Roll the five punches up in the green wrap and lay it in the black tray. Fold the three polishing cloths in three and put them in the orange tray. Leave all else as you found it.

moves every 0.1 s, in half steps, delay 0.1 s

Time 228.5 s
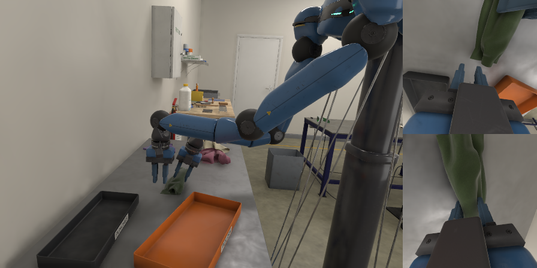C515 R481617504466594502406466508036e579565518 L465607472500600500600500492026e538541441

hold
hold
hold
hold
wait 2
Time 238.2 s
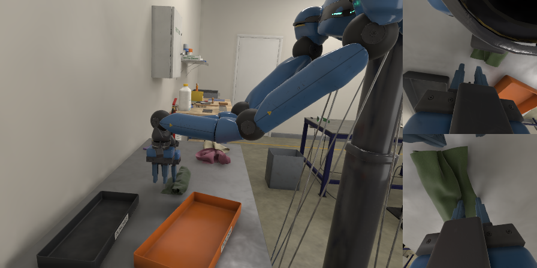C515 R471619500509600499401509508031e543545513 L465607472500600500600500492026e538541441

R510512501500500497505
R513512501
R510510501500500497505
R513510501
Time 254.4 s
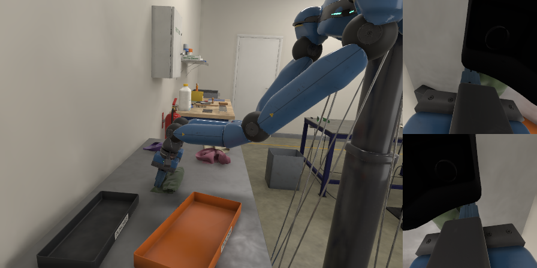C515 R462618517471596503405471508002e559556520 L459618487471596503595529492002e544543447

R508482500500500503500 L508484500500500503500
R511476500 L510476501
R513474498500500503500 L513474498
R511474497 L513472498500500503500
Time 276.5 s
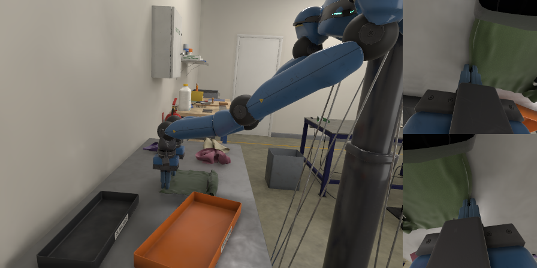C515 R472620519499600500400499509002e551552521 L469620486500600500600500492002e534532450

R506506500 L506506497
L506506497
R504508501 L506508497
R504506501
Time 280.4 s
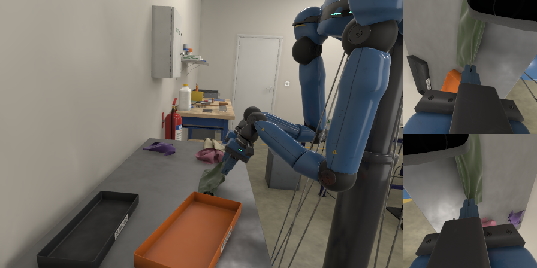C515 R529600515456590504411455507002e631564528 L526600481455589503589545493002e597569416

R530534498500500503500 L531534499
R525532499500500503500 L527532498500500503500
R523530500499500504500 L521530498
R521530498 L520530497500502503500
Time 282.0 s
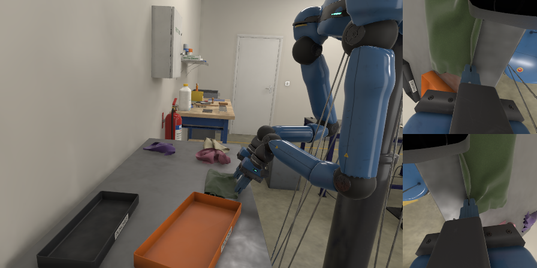C515 R542617514454589504411454507002e646558536 L539617480454589503588546493002e602568406

R518506498498500470500 L517506500498500470500
R517506497498500473500 L517506500498500470500
R511504497498502479500 L513504498498500479500
R507502498 L506500500500500489500
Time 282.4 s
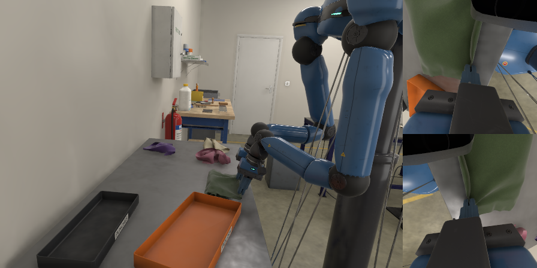C515 R546618513474596502404474508002e639561531 L543618480474596502596526492002e600568411

R503500500500500497500
L503500500
hold
hold
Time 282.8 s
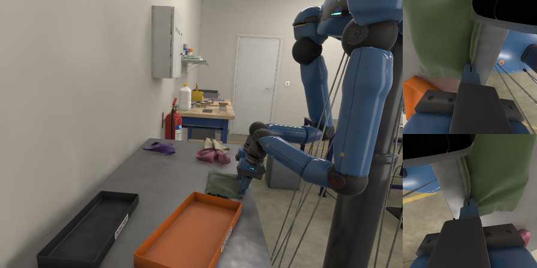C515 R546618513475597502404475508002e639561531 L544618480476597502597525492002e600568411

hold
hold
R501500499498500490515 L501500499497500492515
R501500499498500482500 L503500497497500486500
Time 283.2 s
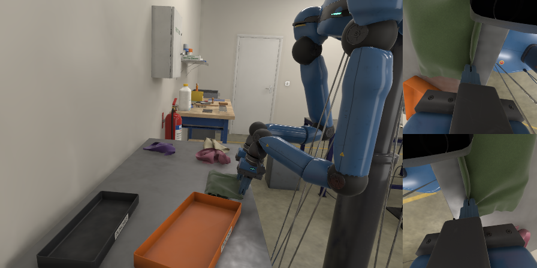C515 R547618513476597502403476508002e639561531 L544618480476597502597524492002e600568411

R500500500498500487500 L500500500500500489500
L500500500
R506500500500500497500 L506500500500500497500
R513500498500500494500 L513500498499500496500
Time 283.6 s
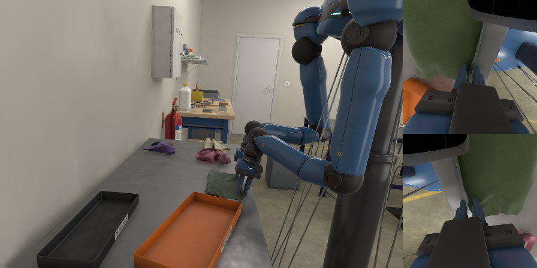C515 R547618513483599501402483508017e635563529 L544619480483599501598517492017e599569413

R518500498500500492500 L518500498498500493500
R518500498498500490500 L521500498498500490500
R518500498500500492500 L520500500498500490500
R516498498500500494500 L517498500500500492500
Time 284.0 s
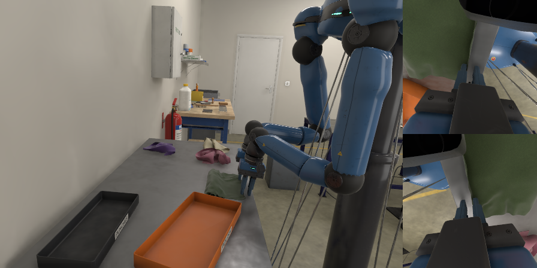C515 R551619513490599501401490509017e635563529 L548619479489599500599511492017e599569413

R514492500 L513492498
R510484498 L510484498500500500500
R507476498 L506476500500500503500
R500468503500500503540 L499468499500500503540
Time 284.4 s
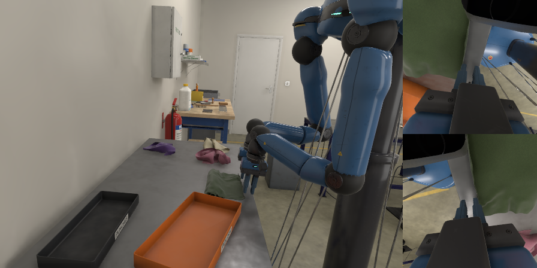C515 R553616513491600501401491509017e636563530 L550616479491600500599509492017e599568413

R478462512501500504540 L476460493501500504540
R454458522501500504540 L450458488500500506540
R430460530500500506540 L428462483499500504540
R419470536500500503540 L413468480500500503540
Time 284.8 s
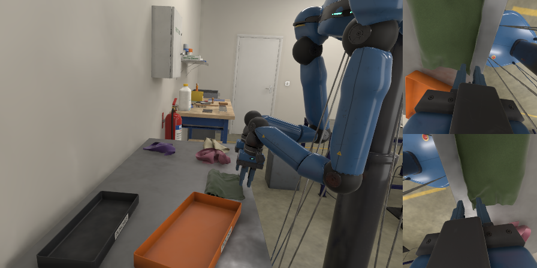C515 R547607516488599501401488508037e633564527 L543608477487599501599513491027e598569414

R419484536500500500528 L415482479500500500537
R423494531500500497500 L420494482500500497500
R428500528500500494500 L425500486499500496500
R434502525501500493500 L432502487498500493500
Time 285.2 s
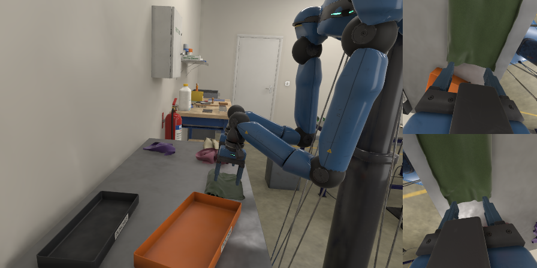C515 R527605524490599500401490508072e610568522 L523605473489599501599511491072e588568423

R448502519501500493500 L447502491498500493500
R465500513500500494500 L465500494
R483498506 L482498496
R497498503 L496498499500498500500
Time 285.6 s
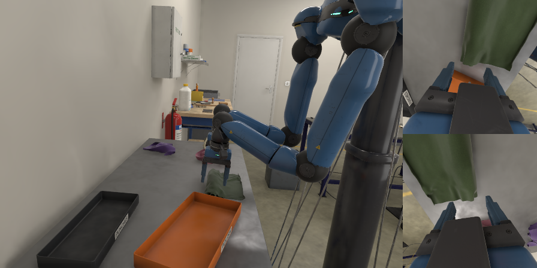C515 R519605527494600500401494508072e599568523 L514605471493600500599507491072e582566426

R503498500
hold
L500500500
hold
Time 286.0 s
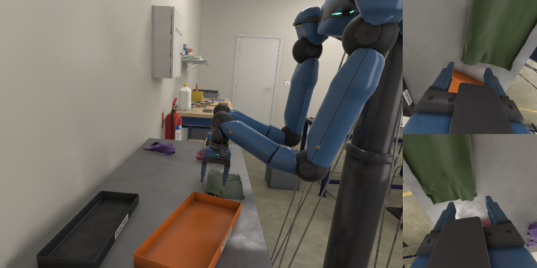C515 R519605527494600500401494508072e599568523 L515605471493600500599507492072e581566427

R497500500 L497500500
hold
L500500500
hold
hold
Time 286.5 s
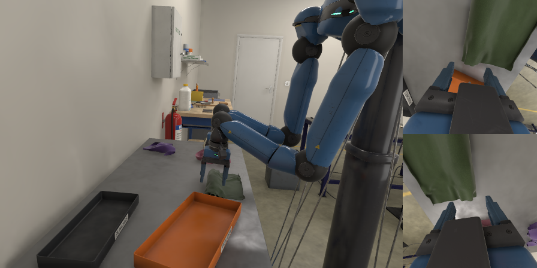C515 R519605527494600500401494508072e599568523 L514605471493600500599507492072e581566427

R499502499501500499496 L503502528500500497505
R499506499500500497500 L507502559
R497508500499500496500 L509504578500502497500
R499512501499500496500 L510506585500502494500
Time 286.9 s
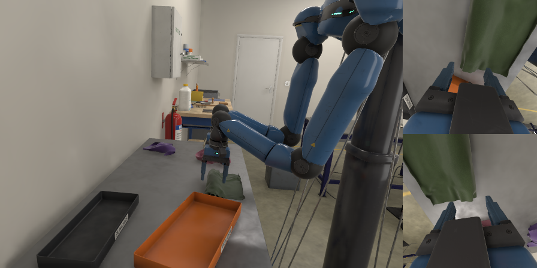C515 R518606527495600500400495508072e598568523 L515606482495600500600505491076e578565432

R499516499500500494500 L508512572500500494500
R497520494500500494500 L505520552501500496500
R497522492 L503528534501500496500
R498524493500500497500 L502530524501500496500
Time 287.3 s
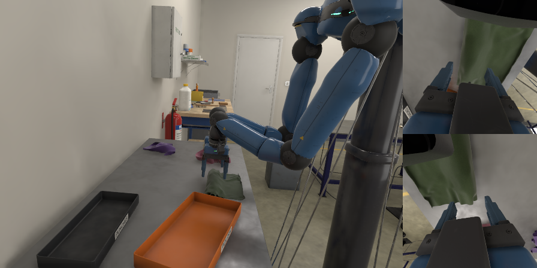C515 R518610527499600500400499508068e596568523 L517609494498600499600502491077e574562438

R501526496 L500528514
R500524497 L500526506
R500524500 L501524501
R500522500 L501522501
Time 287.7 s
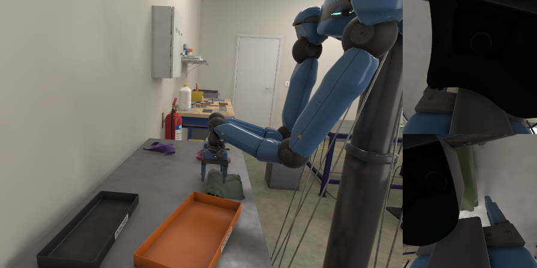C515 R518616526500600500400500508068e597568523 L517616497500600500600500491077e573561440

R500518500 L501518501
R501510499 L500512500
R500504500
R500502500
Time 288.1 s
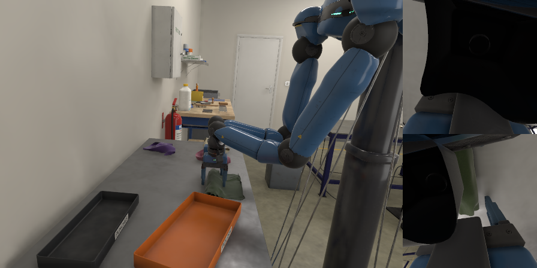C515 R518619526500600500400500508068e597568523 L517619497500600500600500491077e573562440

L500500500
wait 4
R501498499 L503498500
hold
hold
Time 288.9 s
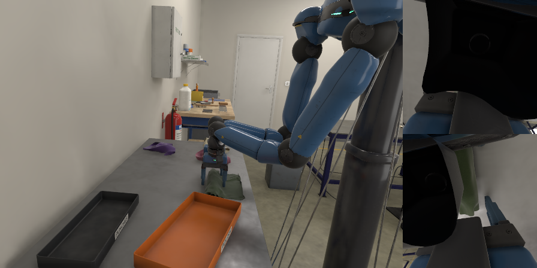C515 R518619526500600500400500508068e597568523 L517619497500600500600500491077e573562440

hold
L500500500500500500491
hold
hold
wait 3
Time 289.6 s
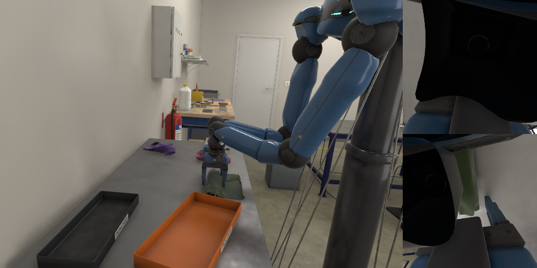C515 R518619526500600500400500508068e597568523 L517619497500600500600500491068e573562440

L500500500500500500492
hold
hold
L500498500
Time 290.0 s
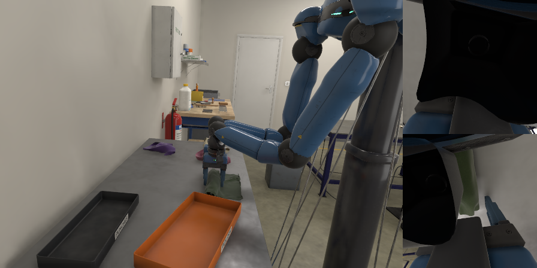C515 R518619526500600500400500508068e597568523 L517619497500600500600500491060e573562440

L500498500500500500496
L497500500
L497500500500500500497
hold
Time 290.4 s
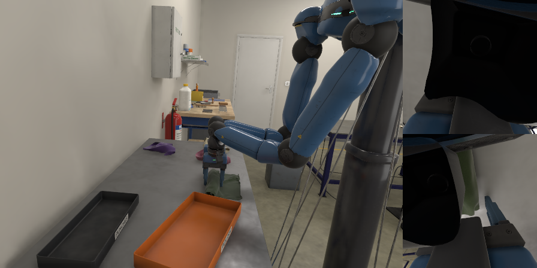C515 R518619526500600500400500508068e597568523 L517619497500600500600500491053e573562440

L497500500500500500496
hold
L497498500500500500497
L497498500
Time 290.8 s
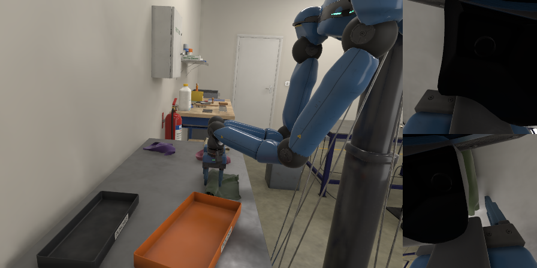C515 R518619526500600500400500508068e597568523 L516619497500600500600500491046e573561440

L497500500500500500497
L497500500
L497498500500500500496
L497498500
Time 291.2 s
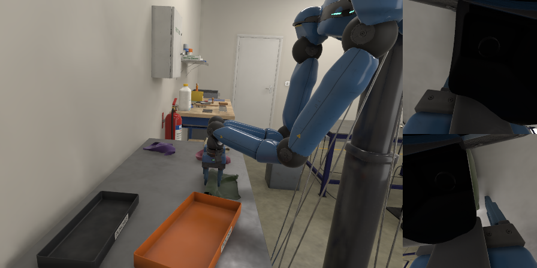C515 R518619526500600500400500508068e597568523 L516619497500600500600500491041e572561440

L497500500
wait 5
R500500500500500500490
hold
hold
